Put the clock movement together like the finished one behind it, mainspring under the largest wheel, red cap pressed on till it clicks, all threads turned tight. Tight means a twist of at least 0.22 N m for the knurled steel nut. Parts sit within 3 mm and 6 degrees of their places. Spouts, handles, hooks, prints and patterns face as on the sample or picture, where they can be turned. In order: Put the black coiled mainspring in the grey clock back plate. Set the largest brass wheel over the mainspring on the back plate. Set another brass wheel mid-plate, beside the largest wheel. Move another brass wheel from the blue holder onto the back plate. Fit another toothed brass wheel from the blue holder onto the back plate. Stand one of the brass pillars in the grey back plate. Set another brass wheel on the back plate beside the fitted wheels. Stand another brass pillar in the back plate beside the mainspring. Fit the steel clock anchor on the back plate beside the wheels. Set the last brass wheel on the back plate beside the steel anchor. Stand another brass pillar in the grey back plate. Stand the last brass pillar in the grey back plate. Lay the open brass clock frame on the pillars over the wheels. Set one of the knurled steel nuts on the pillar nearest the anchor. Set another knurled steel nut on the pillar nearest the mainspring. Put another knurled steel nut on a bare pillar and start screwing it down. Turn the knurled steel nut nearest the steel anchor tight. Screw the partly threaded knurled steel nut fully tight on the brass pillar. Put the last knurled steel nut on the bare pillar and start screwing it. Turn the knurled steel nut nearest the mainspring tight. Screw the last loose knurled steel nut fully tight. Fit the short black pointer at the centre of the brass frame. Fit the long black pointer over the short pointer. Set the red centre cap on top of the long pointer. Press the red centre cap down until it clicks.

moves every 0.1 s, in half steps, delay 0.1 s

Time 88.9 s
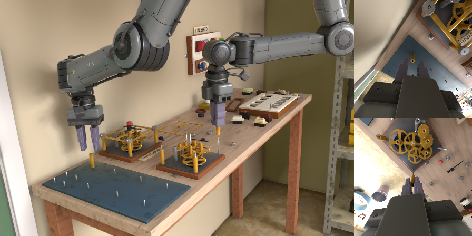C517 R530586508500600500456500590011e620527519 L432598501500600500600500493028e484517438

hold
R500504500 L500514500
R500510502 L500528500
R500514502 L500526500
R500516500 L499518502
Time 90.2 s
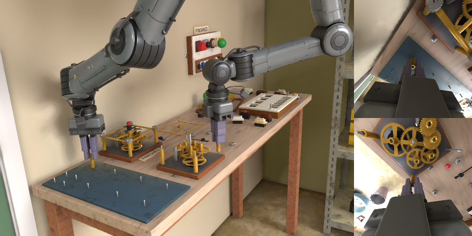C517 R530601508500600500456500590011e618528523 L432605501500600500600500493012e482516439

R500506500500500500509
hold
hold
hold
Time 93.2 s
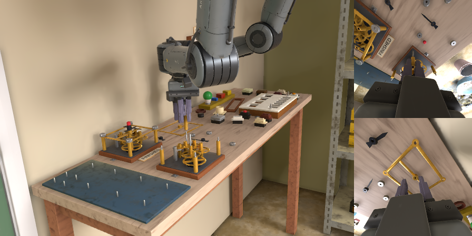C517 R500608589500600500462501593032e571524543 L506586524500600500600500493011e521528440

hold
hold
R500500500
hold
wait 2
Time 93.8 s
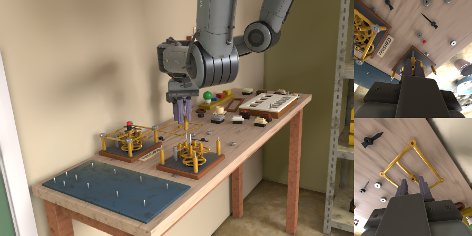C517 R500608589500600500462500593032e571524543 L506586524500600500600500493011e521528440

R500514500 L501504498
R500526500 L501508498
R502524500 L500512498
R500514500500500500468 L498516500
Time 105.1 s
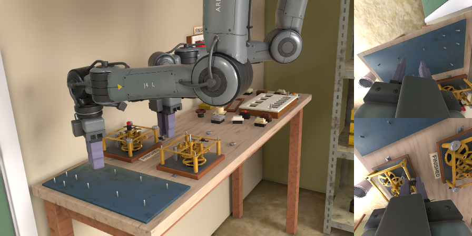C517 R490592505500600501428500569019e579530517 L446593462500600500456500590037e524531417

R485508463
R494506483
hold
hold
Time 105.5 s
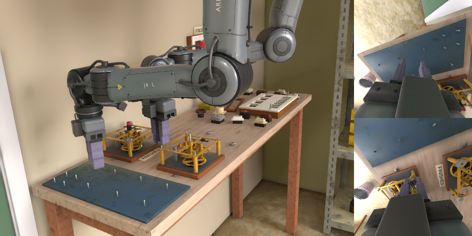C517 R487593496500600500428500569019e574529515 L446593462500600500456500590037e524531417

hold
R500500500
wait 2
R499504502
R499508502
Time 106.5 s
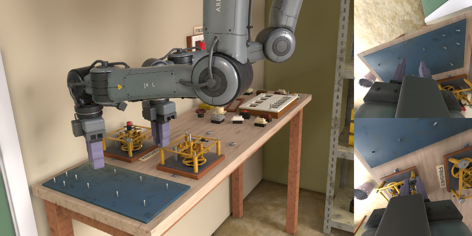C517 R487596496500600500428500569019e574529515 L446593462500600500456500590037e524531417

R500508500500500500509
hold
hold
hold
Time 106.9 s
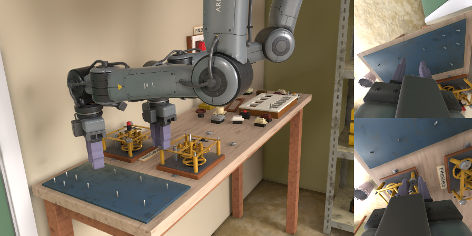C517 R487597496500600500428500569029e573528516 L446593462500600500456500590037e524531417

hold
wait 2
R500480500
R502464501500502500509
R510466514
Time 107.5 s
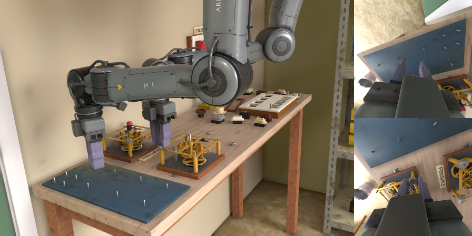C517 R487594496500600500428500569028e574529515 L446593462500600500456500590037e524531417

R518480533500504500500
R531490558500508500500
R544498578500512500500
R551504588500512500500
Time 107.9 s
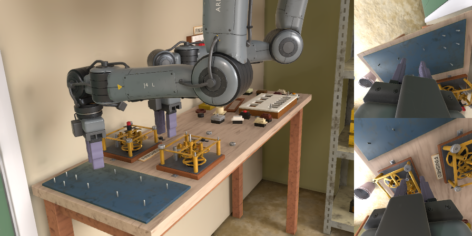C517 R492590505500600500431500573037e580530516 L446593462500600500456500590037e524531417

R554508592500512500500
R554510592500514500500
R552514592500514500500
R552516594502512500500
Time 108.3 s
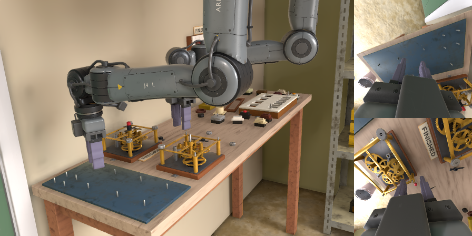C517 R504592525500600499439500579037e592531517 L446593462500600500456500590037e524531417

R552518592502512500500
R551520590500514500500
R551524590500514500500
R551528588500512500500
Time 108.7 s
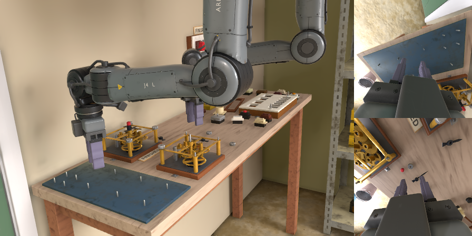C517 R517597548500600500448500585037e600531516 L446593462500600500456500590037e524531417

R550532585502512500500
R543538574502510500500
R533540560500508500500
R520536538500506500500
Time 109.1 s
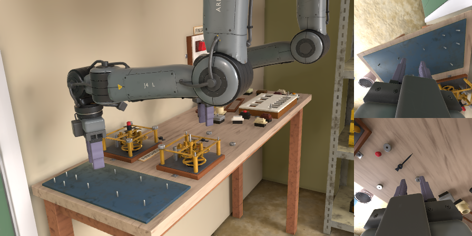C517 R526605565500600500455500589037e600531519 L446593463500600500456500590037e524531417

R511530520
R504518507
hold
hold
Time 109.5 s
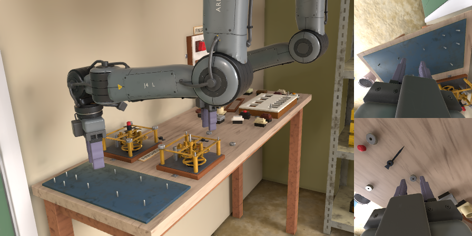C517 R528609567500600500456500590037e601531521 L446593463500600500456500590037e524531417

hold
hold
R500514502
R500526502
R500522502
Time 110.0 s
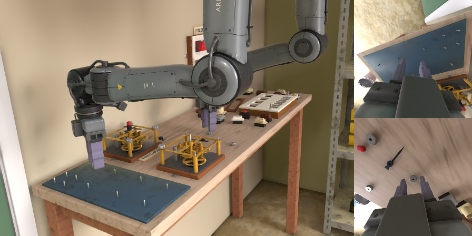C517 R528610567500600500456500590037e600531521 L446593462500600500456500590037e524531417

R500514500500500500463
R500508498
hold
R498500500
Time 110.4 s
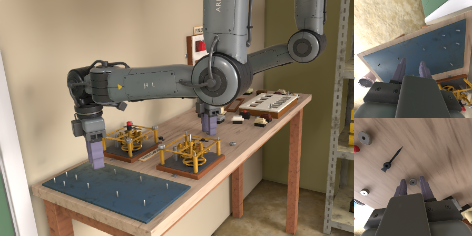C517 R528614567500600500456500590037e600531523 L446593462500600500456500590037e524531417

hold
hold
R500500500
hold
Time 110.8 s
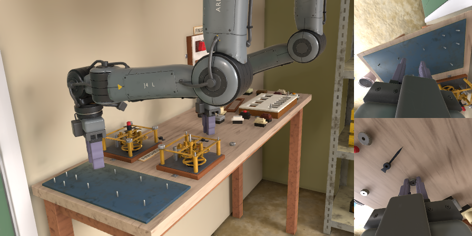C517 R527614567500600500456500590020e600531523 L446593462500600500456500590037e524531417

hold
R498478492
R497454478
R492442452
R488442427
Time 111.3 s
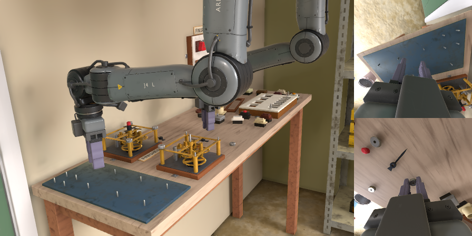C517 R527607564500600500456500590020e601531520 L446593463500600500456500590037e524531417

R484448411
R483456405
R482462403
R482466401
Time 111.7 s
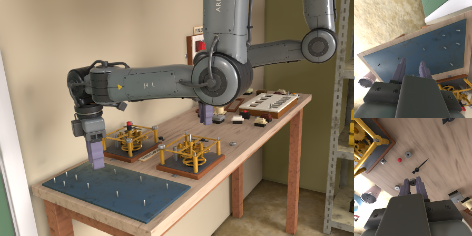C517 R523596544500600500456500590020e606530514 L446593462500600500456500590037e524531417

R481470400
R481474398
R481478398
R481480398
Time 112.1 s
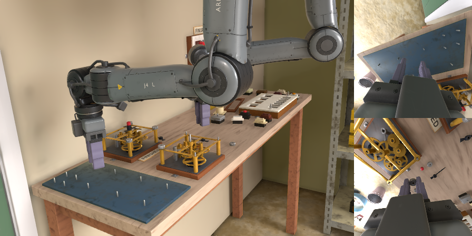C517 R519589519500600500456500590020e609530516 L446593462500600500456500590037e524531417

R480484396
R480488396
R480494396
R481502398
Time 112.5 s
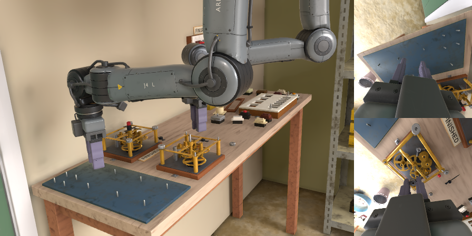C517 R514587496500600500456500590020e602531518 L446593463500600500456500590037e524531417

R484512409
R486522427
R491528455
R497528478
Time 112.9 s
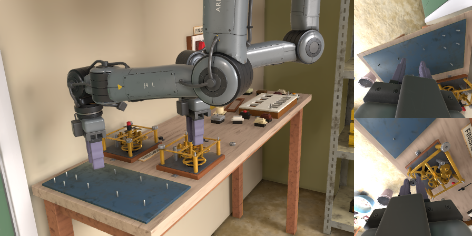C517 R511590481500600500456500590020e595531518 L446593462500600500456500590037e524531417

R500516492
R500504498
hold
hold
hold
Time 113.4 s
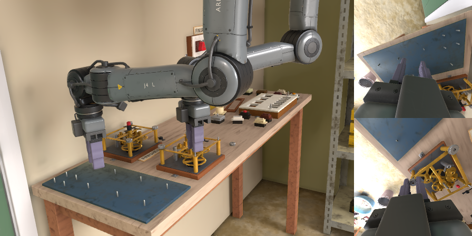C517 R511593479500600500456500590020e593531517 L446593462500600500456500590037e524531417

R500504502
R499508502
R499510502
R500510500
R500512500
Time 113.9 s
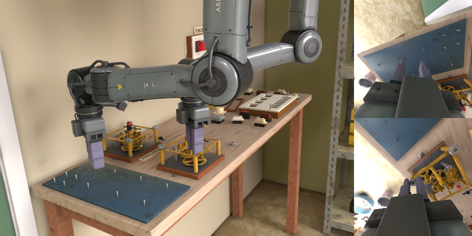C517 R511595480500600500456500590020e593531517 L446593463500600500456500590037e524531417

R500514500500500500510
R500508500500500500509
hold
hold
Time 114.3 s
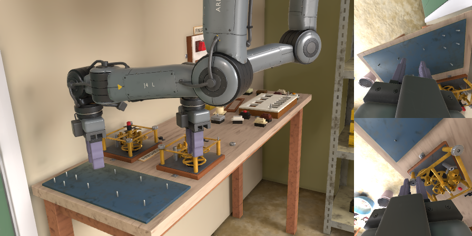C517 R511597480500600500456500590020e593531517 L446593462500600500456500590037e524531417

hold
hold
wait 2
R500482500
R502464501500498500508
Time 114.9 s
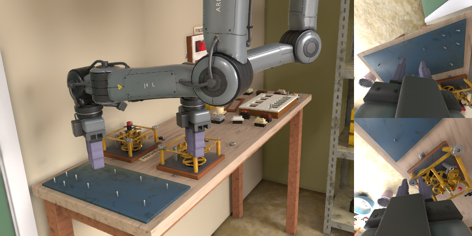C517 R511597480500600500456500590029e593531517 L446593462500600500456500590037e524531417

R510466514500490500500
R517480529500476500500
R531492552502458500500
R542498570502440500500
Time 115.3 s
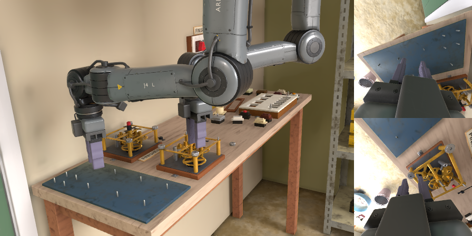C517 R514590484500600500444500583035e599531519 L446593462500600500456500590037e524531417

R549506583500430500500
R552512586500426498500
R553514588500424498500
R553518588500426500500
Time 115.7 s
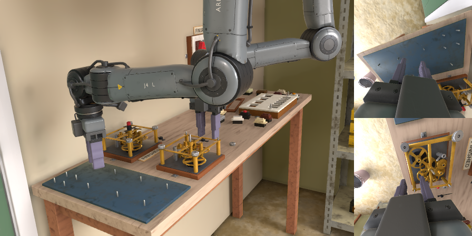C517 R523591500500600500413500550037e610530519 L446593463500600500456500590037e524531417

R553522588500426500500
R552526586502426500500
R549532583502428500500
R547536583500432500500e526490547
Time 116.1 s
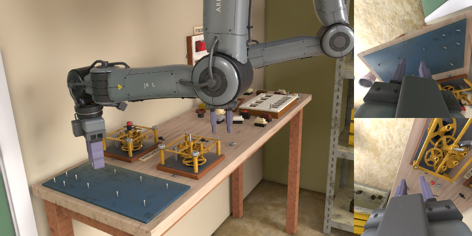C517 R536597521500600500401500488037e621527521 L446593462500600500456500590037e524531417

R540540570500442500500e520486565
R531542552500454500500
R518538533500472500500
R508530517500488500500
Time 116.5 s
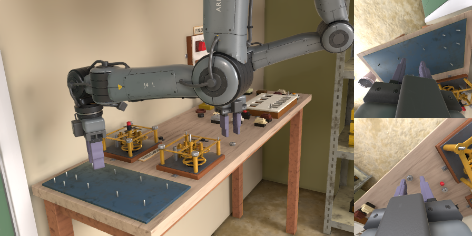C517 R545606535500600500414500450037e624524536 L446593463500600500456500590037e524531417

R503518503500496500500
hold
R500500500
hold
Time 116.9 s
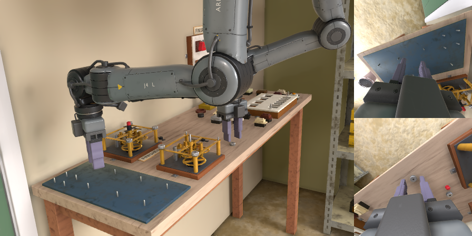C517 R545609536500600500415500447037e624523538 L446593462500600500456500590037e524531417

hold
R500514500
R498526500
R498522500
R498514499500500500464
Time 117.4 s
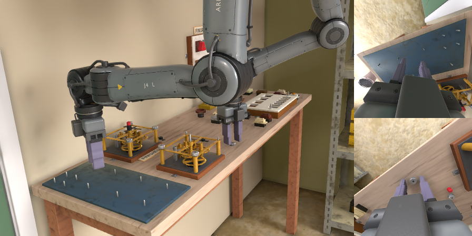C517 R545612536500600500415500447037e624523540 L446593463500600500456500590037e524531417

R500508498
R500504500
hold
hold
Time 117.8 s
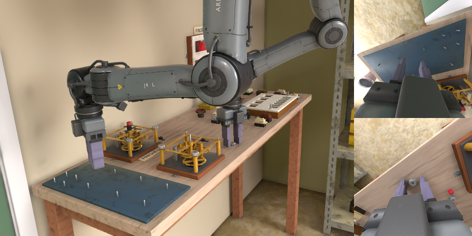C517 R545614536500600500415500447022e623523541 L446593463500600500456500590037e524531417

hold
hold
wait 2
R499474496500496500500 L513490511500480500495
R495446487500486500500 L529482524500454500500
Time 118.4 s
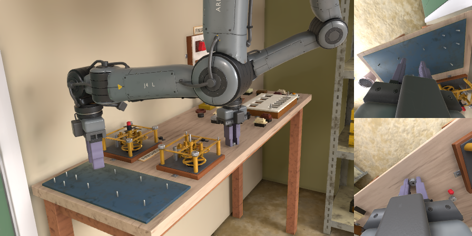C517 R545613536500600500415500447019e623523541 L446593463500600500454500589037e524531417

R484432467500464500500 L546484538500428500500
R470428446500440500500e466528428 L559488545500408500500
R459436428500420500500e452532390 L564490552500398500500
R457452416500412498500e451524378 L566494552500394500500
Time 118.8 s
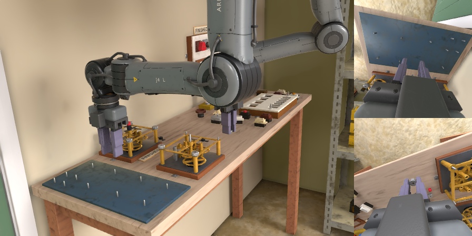C517 R539597525499600500445500416019e618528526 L459589473500600500408500540032e526531413

R457466418500414500500e461512415 L567500554500392500500
R463480427500422500500e472506462 L567502556502392500500
R473496451502442500500e482506500 L568502559502392500500
R484508467500462500500e483504516 L565504556500394498500
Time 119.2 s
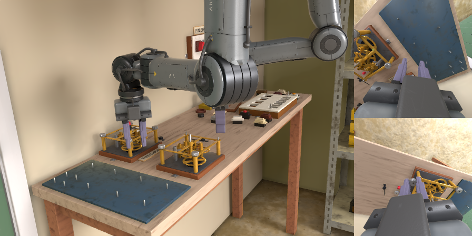C517 R532592511500600500495500400019e612529515 L472589484500600500405500470032e524531413

R490506484498480500500e489502515 L560508549500402498500
R497502495e497500505 L552510543500414500500e490498542
L539512532500436500500e497498546
L526512522500456500500e507500537
